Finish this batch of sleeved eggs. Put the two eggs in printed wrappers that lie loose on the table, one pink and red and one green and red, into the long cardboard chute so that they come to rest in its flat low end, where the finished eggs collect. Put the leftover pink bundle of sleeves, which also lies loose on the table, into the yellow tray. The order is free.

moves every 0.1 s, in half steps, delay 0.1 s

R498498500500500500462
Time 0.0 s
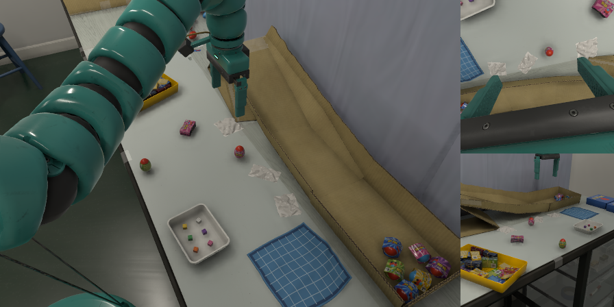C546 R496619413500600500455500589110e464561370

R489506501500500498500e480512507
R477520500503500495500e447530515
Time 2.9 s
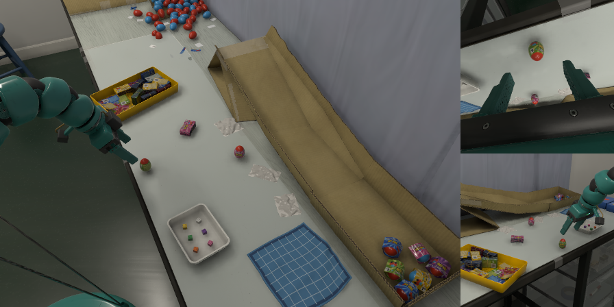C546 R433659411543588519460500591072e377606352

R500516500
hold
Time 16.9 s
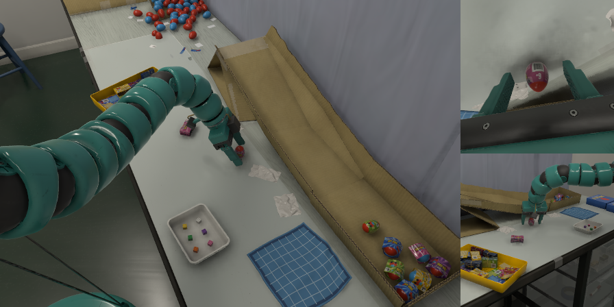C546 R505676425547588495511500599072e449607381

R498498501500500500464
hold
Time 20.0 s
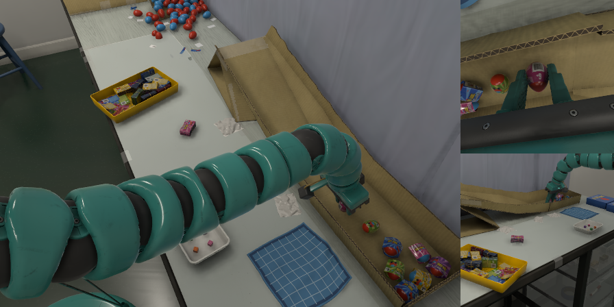C546 R568673377530594516454499589030e502600338

R498504501
hold
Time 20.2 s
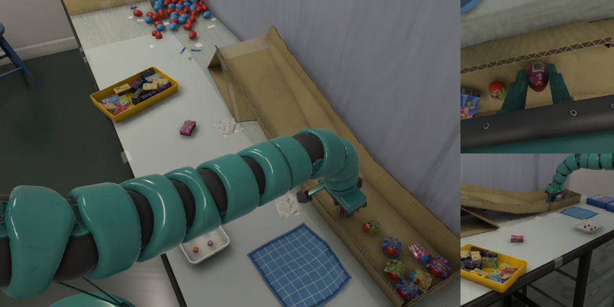C546 R567675377530594516454500589030e502600338

hold
hold
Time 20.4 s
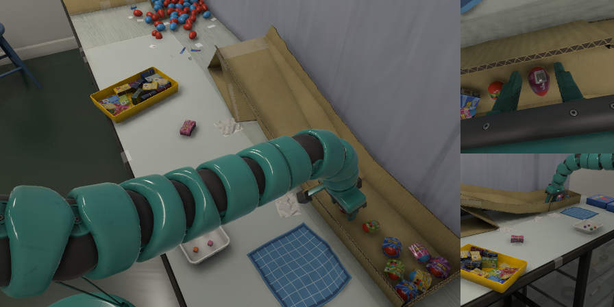C546 R567676377530594516454500589048e502600338

hold
hold
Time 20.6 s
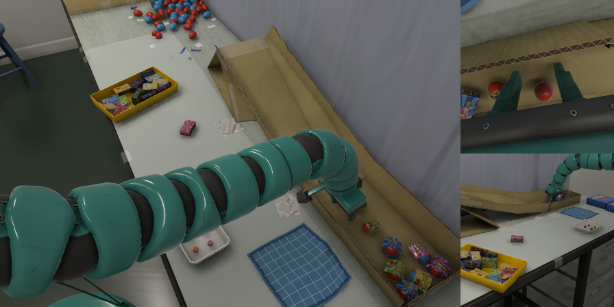C546 R568676377530594516454500589048e502600338

hold
hold
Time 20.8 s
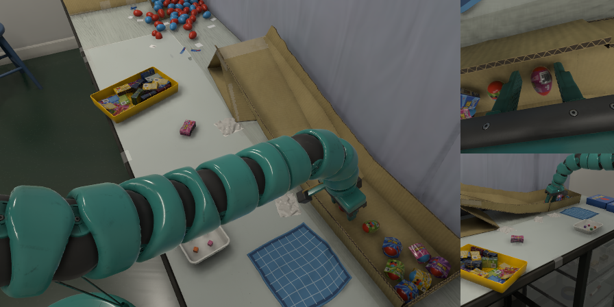C546 R568676377531594516454500589048e502600338

R498498501
hold
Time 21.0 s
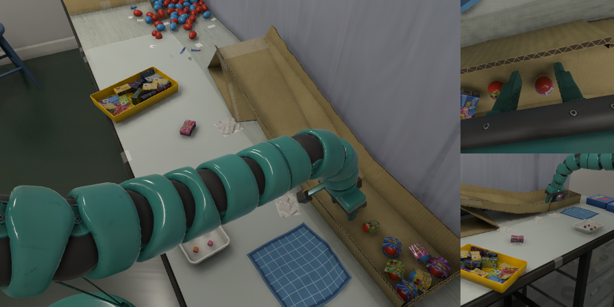C546 R568676377531594516454500589048e502600338

hold
R498496501
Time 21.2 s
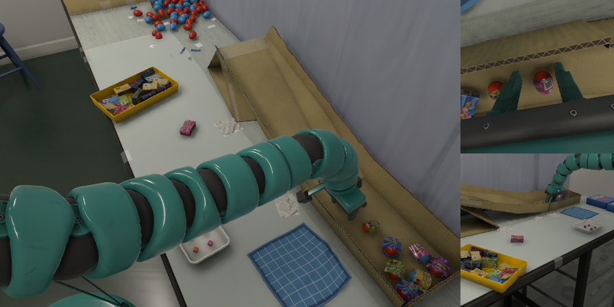C546 R568676377531594516454500589048e502600338

hold
hold
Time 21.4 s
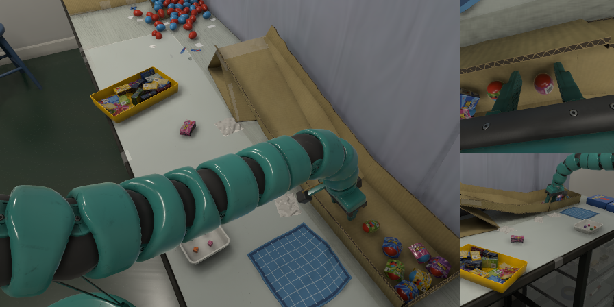C546 R568676378531594516454500589048e502600338

hold
hold
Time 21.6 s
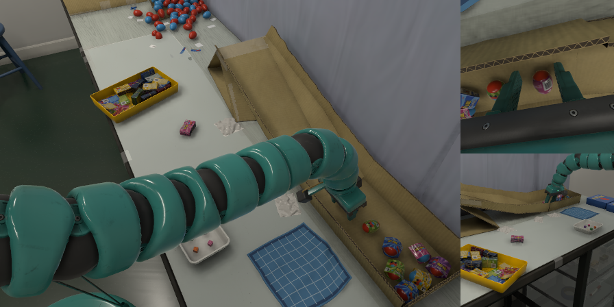C546 R568676378531594516454500589048e502600338

hold
hold
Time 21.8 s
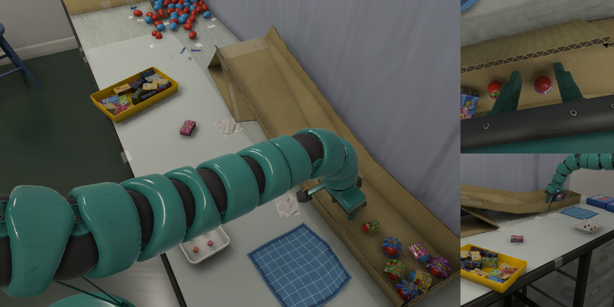C546 R568676378531594516454500589048e502600338

hold
hold
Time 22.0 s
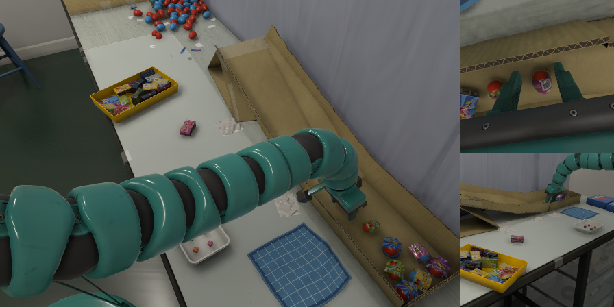C546 R568676378531594516454500589048e502600338

hold
hold
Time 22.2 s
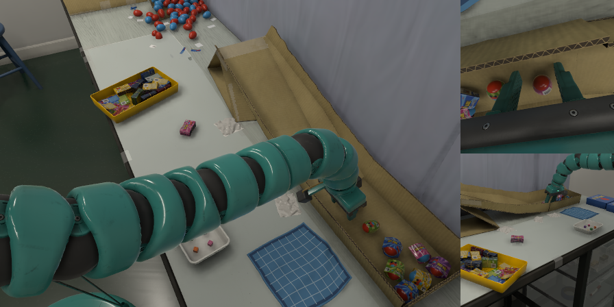C546 R568676378531594516454500589048e502600338

hold
hold
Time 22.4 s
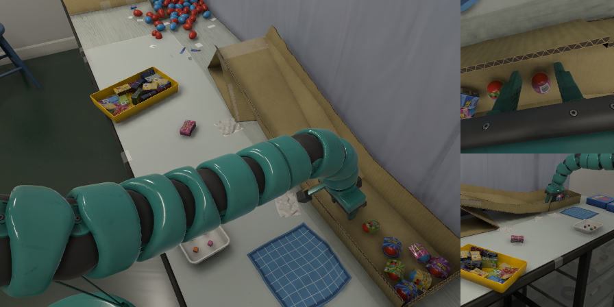C546 R568676378531594516454500589048e502600338

hold
hold
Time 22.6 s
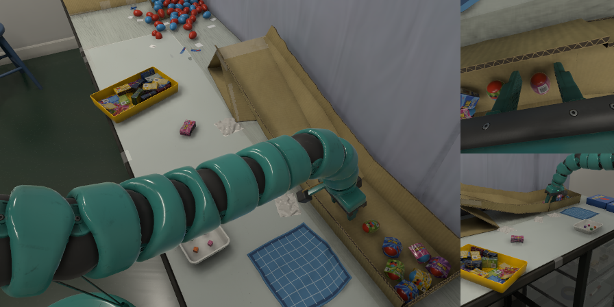C546 R568676378531594516454500589048e502600338

hold
hold
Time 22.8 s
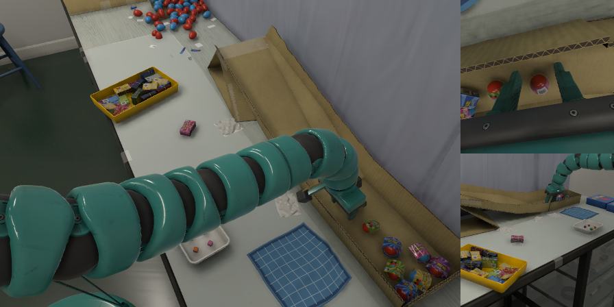C546 R567676378531594516454500589048e502600338

hold
hold
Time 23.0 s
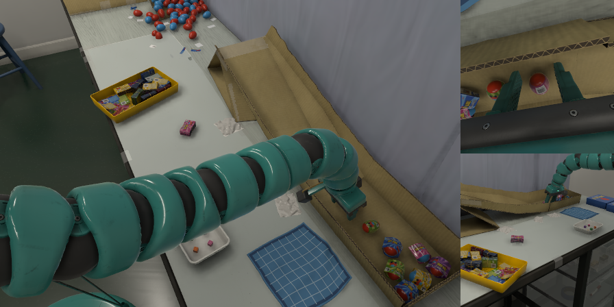C546 R567676378531594516454500589048e502600338

hold
hold
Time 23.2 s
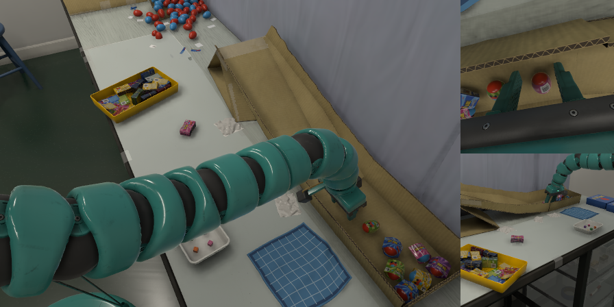C546 R568676378531594516454500589048e502600338

R498478501
R498452501
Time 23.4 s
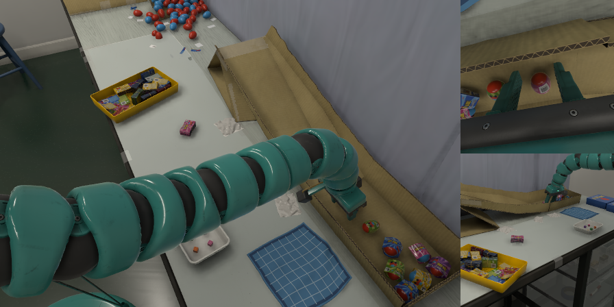C546 R568676378531594516454500589048e502600338

R496424501500494498500
R490410508502488499524
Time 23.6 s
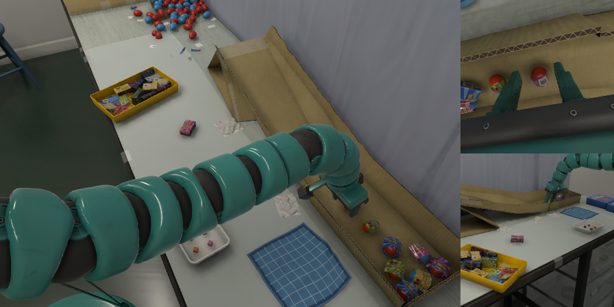C546 R568671377531594516454500589048e500600339

R460426527502484499500
R430448548500482498500
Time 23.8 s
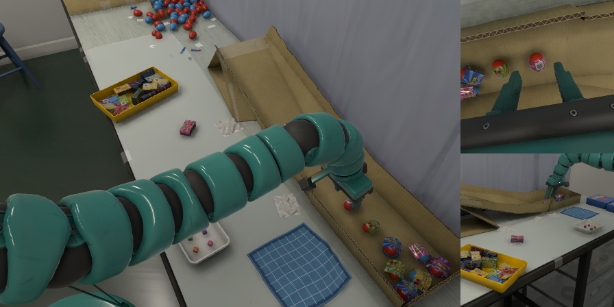C546 R567661378531593519450499587048e498599339

R408478559500480498500
R401500565500480498500
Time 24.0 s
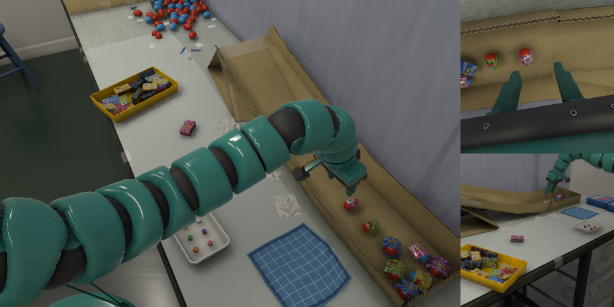C546 R560655382531593522445499583051e491599344

R399510565500480500500
R401508565502482500500
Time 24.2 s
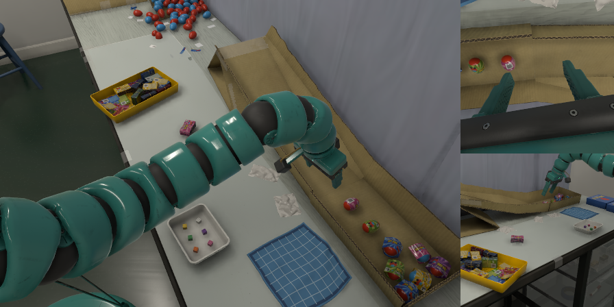C546 R550655389530592525439499579072e481602349

R399512565502482499500
R401508565501480496500e416508538
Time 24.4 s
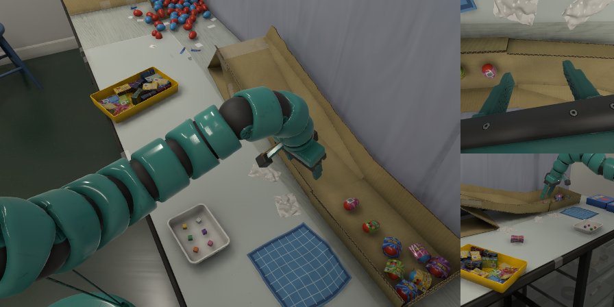C546 R540655396528592527433498574072e473604354

R399508565500480498500e418502537
R399508563502482499500e423502528
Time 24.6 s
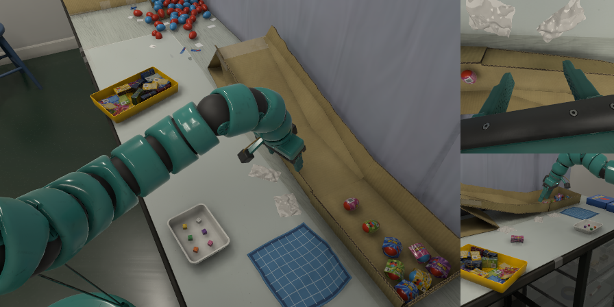C546 R530656403527591530428499569072e463605358

R402506561502482499500e425504526
R402508561502482499500e428506525
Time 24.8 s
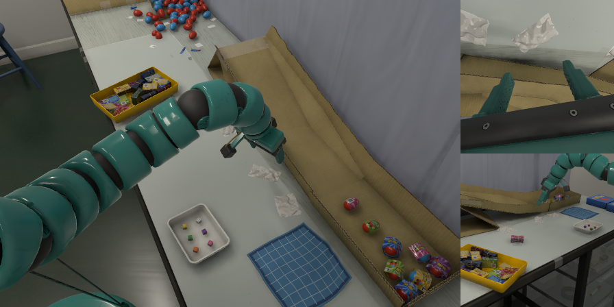C546 R519657410526591533423498564072e455605361

R401506563502482499500e430502523
R404506562503480497500
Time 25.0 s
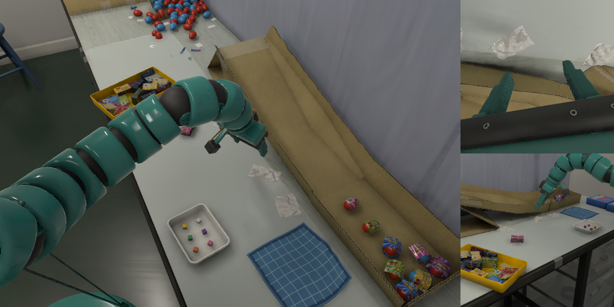C546 R509658416524590536419498559072e447606364

R404506562503480497500
R402506561502482499500e445512515
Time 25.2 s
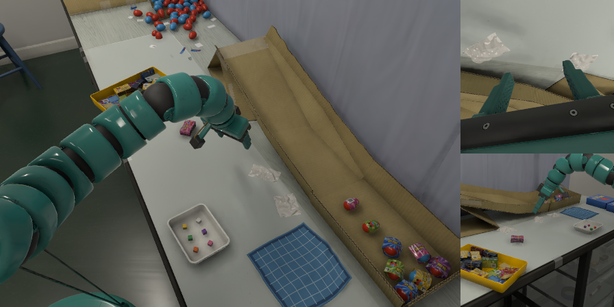C546 R498659423522590538415498553072e439606366

R402506561502482499500e451508514
R404506562503482497500
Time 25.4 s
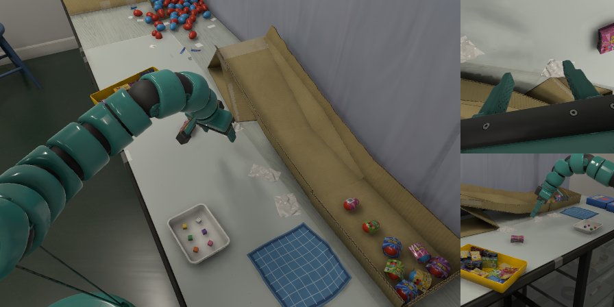C546 R488660430520589540412499547072e433607368

R405506558502482499500
R414504552502484499500
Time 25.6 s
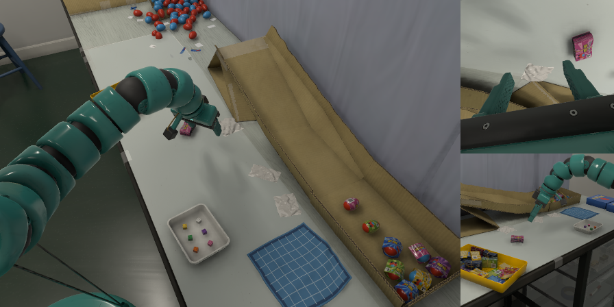C546 R478661437518589542409499541072e428607369

R434504541502486499500
R454502527502490499500
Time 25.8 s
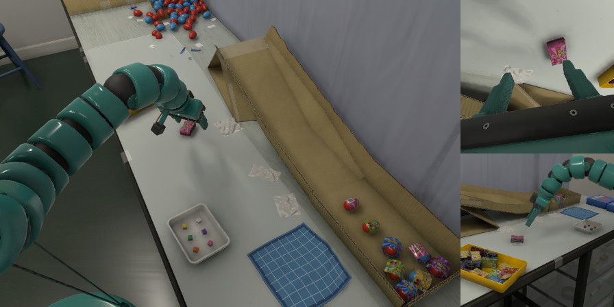C546 R468661443516589544406499535072e424607371

R478498513
Re500512502
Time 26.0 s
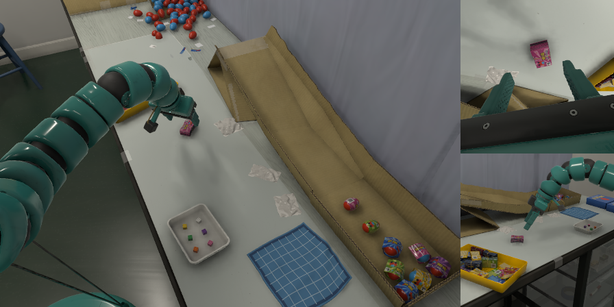C546 R463662446515588545405500531072e422607372

R498498500
hold
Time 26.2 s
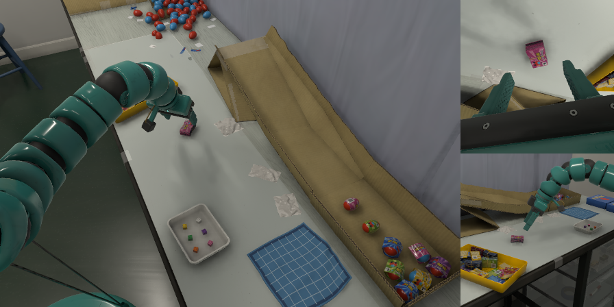C546 R462662446514588545405500531072e421608372

hold
hold
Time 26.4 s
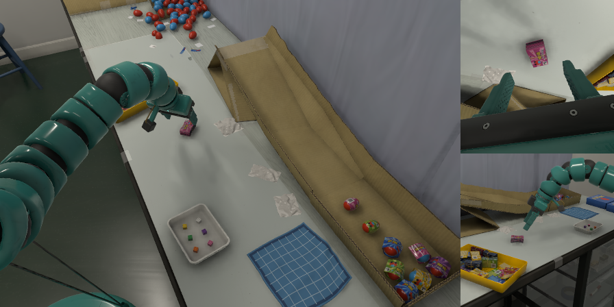C546 R462661447514588545405500531072e421608372

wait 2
R499500498
hold
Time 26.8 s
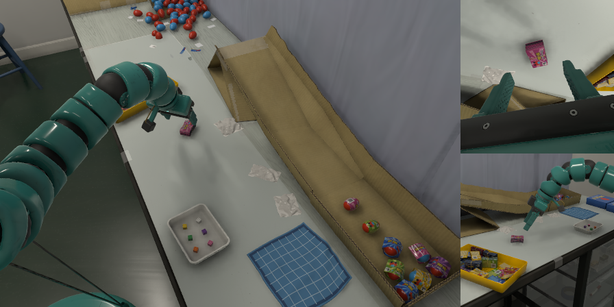C546 R462662446514588545405500531072e421608372

R498500500
hold
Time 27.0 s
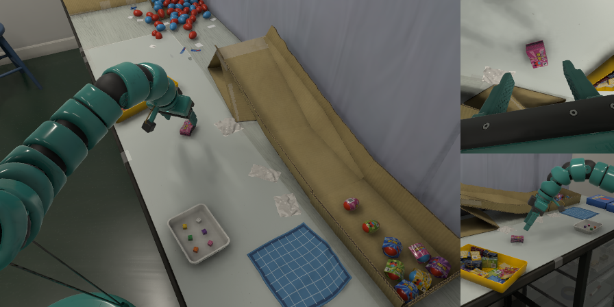C546 R462662446514588545405500531072e421608372

hold
R501510504500498500500
R501524511
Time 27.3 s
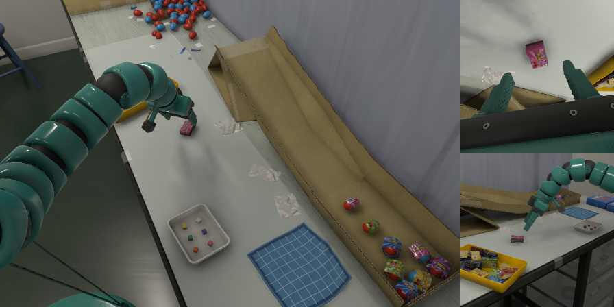C546 R462662446514588545405500531072e421608372

R504534516500496500500
R506540518
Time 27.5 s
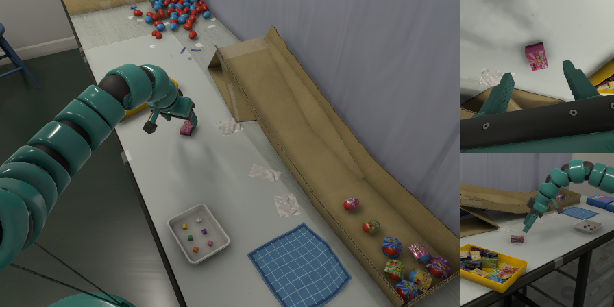C546 R462665448514588545405500530072e423609372

R504544517
R502542515
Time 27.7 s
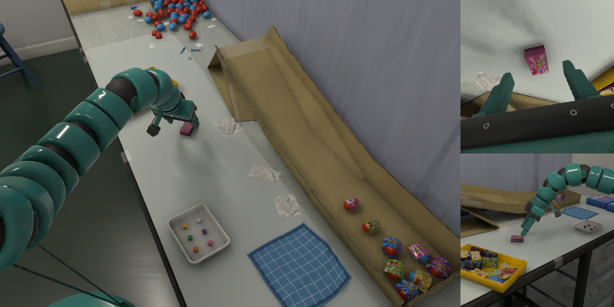C546 R463669450513588545404500529072e427611372

R503534513
R501524511
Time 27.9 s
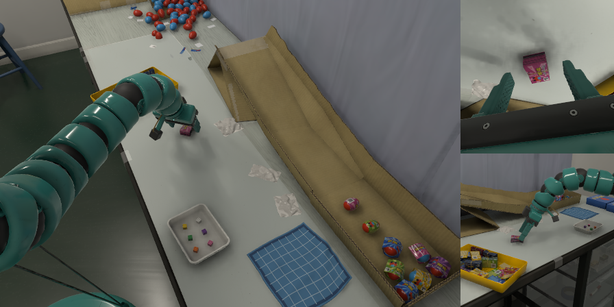C546 R464674451513588545404500529072e430613373

hold
hold
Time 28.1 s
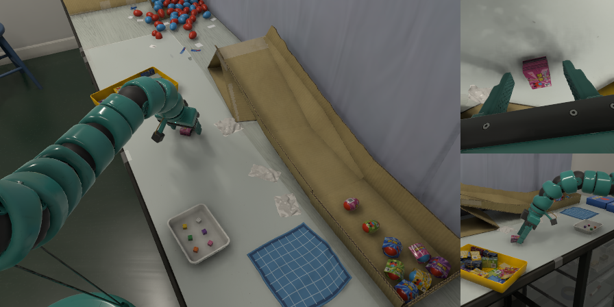C546 R464677453513588545404500529072e432613373

R498500500
R498500500500500500460
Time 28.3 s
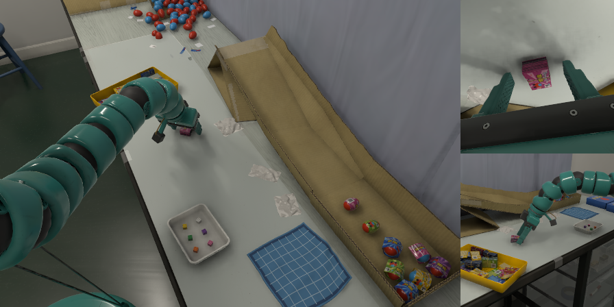C546 R464677453513588545404500529072e432613373

R498500500500500500460
R498500500500500500460
hold
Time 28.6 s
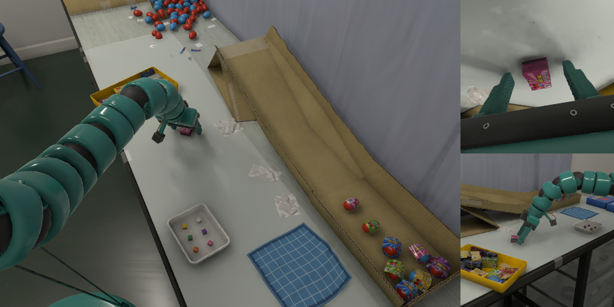C546 R464677453513588545404500529072e433613373

hold
R498498500500500500475
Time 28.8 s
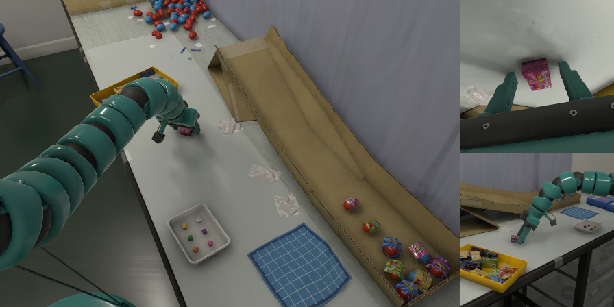C546 R464677453513588545404499529051e433613373

hold
hold
